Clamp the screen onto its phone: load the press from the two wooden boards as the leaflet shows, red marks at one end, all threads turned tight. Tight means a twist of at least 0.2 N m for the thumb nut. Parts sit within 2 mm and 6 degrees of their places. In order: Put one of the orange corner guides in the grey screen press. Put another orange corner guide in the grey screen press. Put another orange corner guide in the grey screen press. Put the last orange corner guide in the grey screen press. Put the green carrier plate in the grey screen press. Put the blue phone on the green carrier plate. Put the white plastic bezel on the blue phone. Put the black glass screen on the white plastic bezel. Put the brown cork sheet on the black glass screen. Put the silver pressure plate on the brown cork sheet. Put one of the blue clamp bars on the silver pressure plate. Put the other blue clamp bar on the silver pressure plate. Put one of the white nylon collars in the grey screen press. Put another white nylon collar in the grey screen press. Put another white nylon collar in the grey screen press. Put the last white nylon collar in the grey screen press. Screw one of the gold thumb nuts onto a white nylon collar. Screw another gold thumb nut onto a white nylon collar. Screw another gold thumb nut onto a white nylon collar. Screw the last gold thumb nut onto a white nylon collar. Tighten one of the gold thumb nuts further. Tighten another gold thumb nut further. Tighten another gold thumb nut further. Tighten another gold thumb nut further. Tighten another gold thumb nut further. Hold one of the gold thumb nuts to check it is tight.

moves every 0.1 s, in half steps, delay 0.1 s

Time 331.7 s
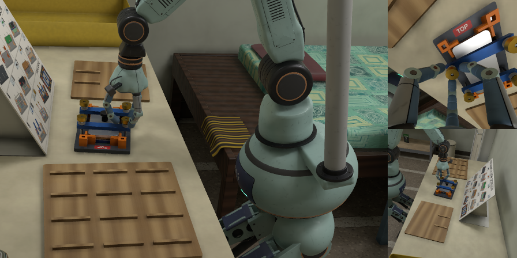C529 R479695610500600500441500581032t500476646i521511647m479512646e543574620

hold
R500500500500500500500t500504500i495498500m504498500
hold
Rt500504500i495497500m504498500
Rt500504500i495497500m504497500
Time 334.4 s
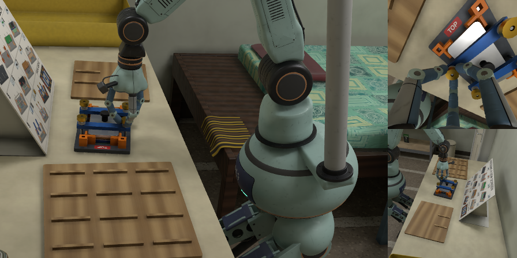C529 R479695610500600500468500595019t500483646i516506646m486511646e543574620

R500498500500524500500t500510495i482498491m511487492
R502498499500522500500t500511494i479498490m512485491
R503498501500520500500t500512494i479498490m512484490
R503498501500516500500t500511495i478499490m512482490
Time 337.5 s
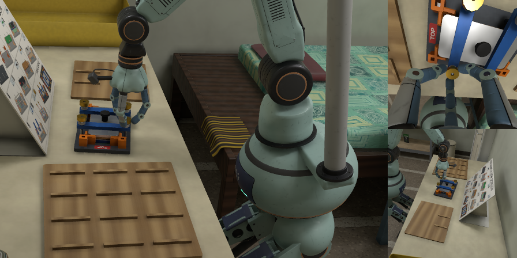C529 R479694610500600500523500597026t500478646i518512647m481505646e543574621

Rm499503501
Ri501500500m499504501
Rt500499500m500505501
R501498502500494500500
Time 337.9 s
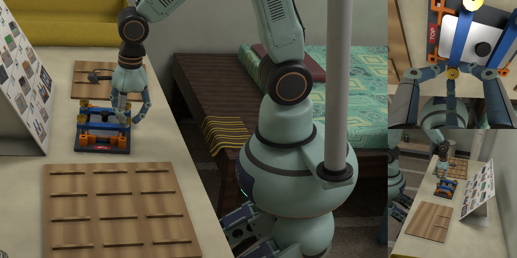C529 R479694610500600500523500597031t500476646i520513647m479509646e543574620

R501488502500458500500
R500478500500420500500
R498476501500404500500
R493478504500398500500
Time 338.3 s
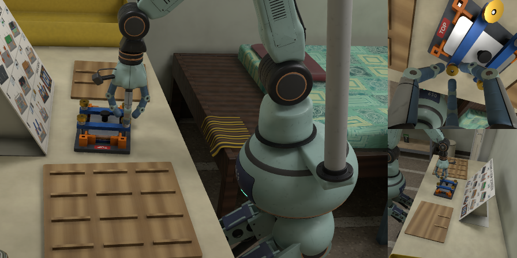C529 R479691610500600500482500598032t500475646i521513647m479511646e545574621

R486484507502398499500
R479490512502398499500
R475498517500400500500
R467500520500398500500
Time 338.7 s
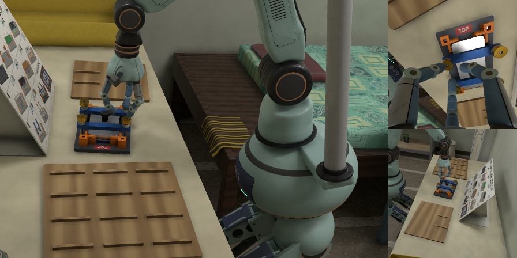C529 R476688612500600500419500558032t500475646i521513647m479511646e545573621

R464500522500398500500
R464500522500398500500
R464500522502400499500
R465500524503400501500
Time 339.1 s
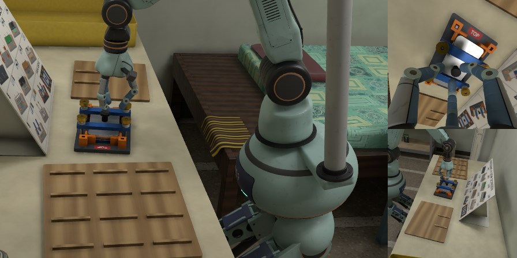C529 R468688617501600499401500485032t500475646i521513647m479511646e540576622

R465500524501398502500
R464500522500398500500
R464500522500400500500
R464502522501400502500
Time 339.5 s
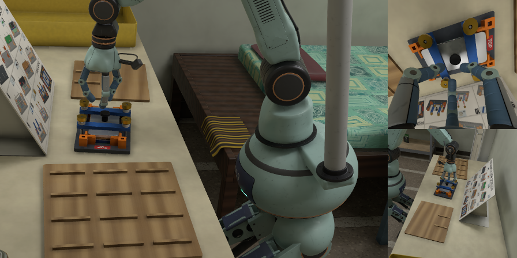C529 R460688622500600500440500420032t500475646i521513647m479511646e534578623

R465500524501398502500
R466500521502398499500
R472504516502400499500
R478506515501400502500
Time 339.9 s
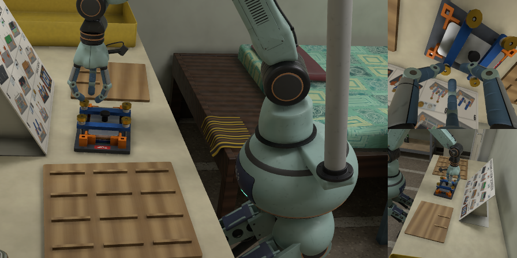C529 R453688627501600500513500401032t500475646i521513647m479511646e528582624

R487512509501400502500
R492520506500398500500
R496524501500398500500
R498524501500404500500
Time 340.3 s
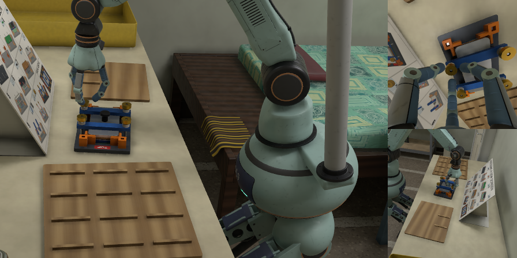C529 R450692629501600500578499438032t500475646i521513647m479511646e524584625

R500514500500444500500
R500504500500480500500
hold
hold
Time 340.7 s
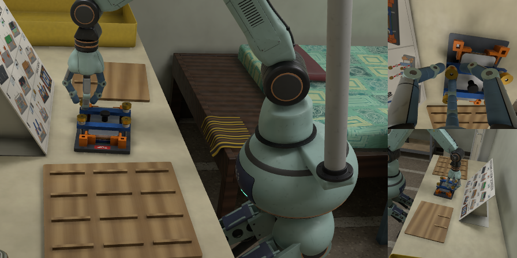C529 R450694629501600500595499469032t500475646i521513647m479511646e523585625

R499500498501504502500t500505500i495497499m504498500
R497500499500506500500
R497500499500510500500t500505500i496497500
R500502500500522500500t500505500i497497500m504498500
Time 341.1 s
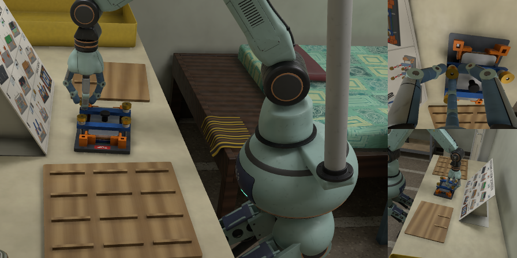C529 R449694629500600500594500466024t500480646i517511646m482510646e523585625

R502500499500556500500t500505500i501500500
R500500500500590500500t500501500i499499500m501500500
R500500500500604500500t500504498i494498498m504497498
R500502500498608501500t500507496i490494495m507494495
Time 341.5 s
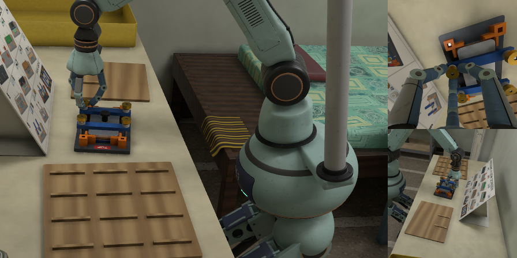C529 R449694628500600500566500425022t500481647i517510647m484511647e523585625

R500500500498608501500t500509495i489494494m510492494
R500500500500606500500m509492495
R500500500500606500500i490495495
R500498500500608500500
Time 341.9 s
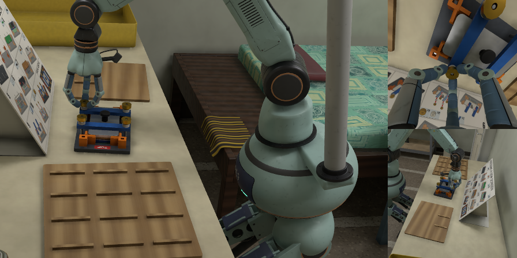C529 R449694628500600500492500400020t500482646i515509646m485510646e523585625

R501498502500608500500i491495496
R500500500500606500500
R500500500498606501500
R502498499498606501500
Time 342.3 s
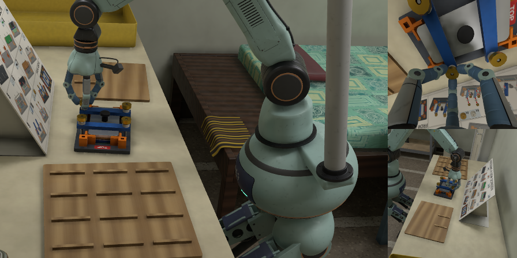C529 R449694629500600500421500438020t500482646i515509646m485510646e522585625

R502498499500606500500m508492495
R500500500500608500500
R500500500498606501500
R502498499498608501500
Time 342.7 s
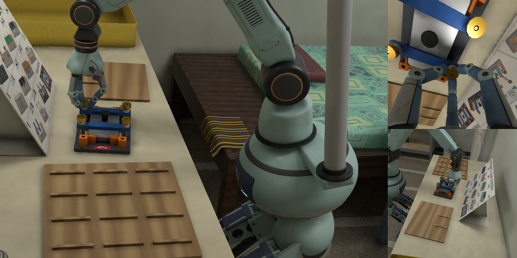C529 R449694629500600500401500515020t500482646i515509646m484509646e523585625

R502498499500608500500
R500500500500608500500
R500500500500606500500
R500498500498610501500
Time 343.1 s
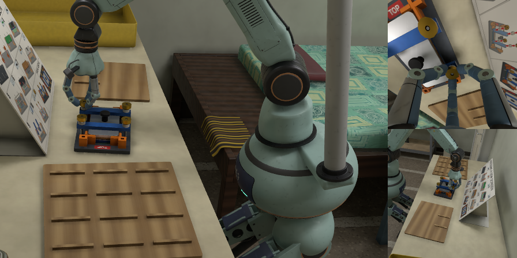C529 R449694629500600500443500582020t500482646i516509646m484509646e523585625

R499498498498606501500
R499500498500606500500t500508497i490497496m506493496
R500500500500606500500t500507498i491500497
R500500500500602500500t500505498i492504498m503490497
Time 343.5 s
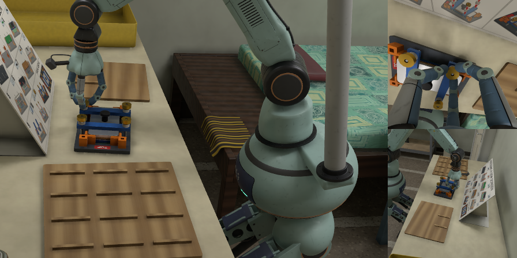C529 R449694628500600500521500598019t500483646i518503646m486512646e522585625

R501500502500562500500t500506497i490507498m503487496
R503500501500524500500t500508496i489507497m503484496
Rt500510496i491501497m504483495
Ri491499497
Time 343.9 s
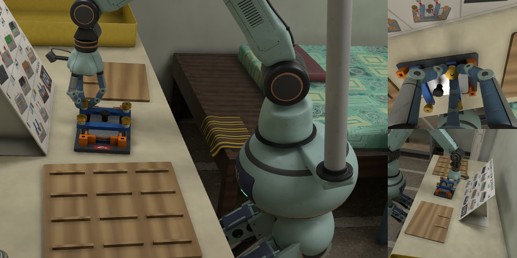C529 R449694629500600500556500583020t500481646i516509646m484509646e523585625

R500500500500498500500t500507497i492498497m506493496
R500500500500492500500t500502499i497499499m503499499
R502500499500480500500t500498500i501501500m500502500
R502500499500454500500t500496500i503502500m498503500
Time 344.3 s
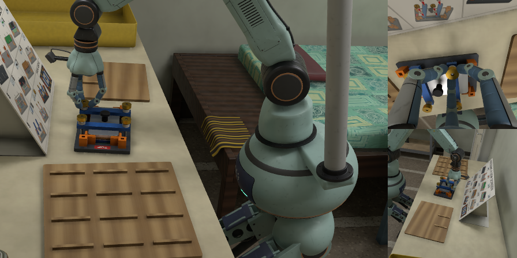C529 R449694629500600500552500586021t500481646i516509646m483508646e523585625

R500500500500432500500t500496500i504502500m497503500
R500500500500420500500
R500500500500416500500t500498500i502501500
R500500500500416500500i501501500m499501500
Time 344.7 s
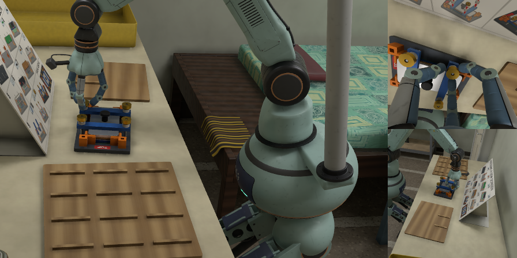C529 R449694628500600500502500600029t500477646i520511647m480510646e523585625

R498500501500422500500i501501500
R498500501500452500500m499501501
R500500500
hold
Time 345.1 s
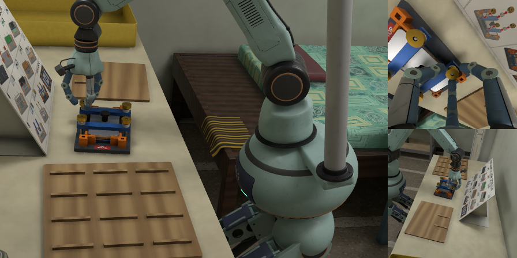C529 R449694629500600500458500591032t500476646i521512647m479511646e523585625

hold
Rt500505500i496498500m505498500
hold
Rt500505500i496497500m505497500
Rt500505500i496497500m505497500
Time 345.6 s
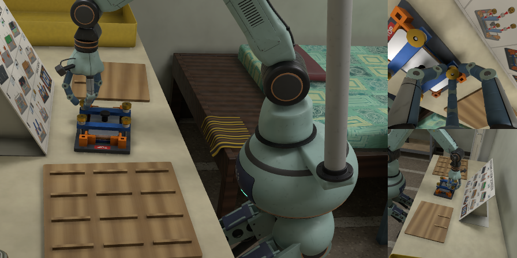C529 R449694628500600500459500591024t500480646i518510647m482510647e523585625

Rt500499500i496497500m501499499
Rt500501499i498499499m503498498
Rt500507497i492496496m510494495
Rt500512495i487493493m515492493
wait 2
R500500500500516500500
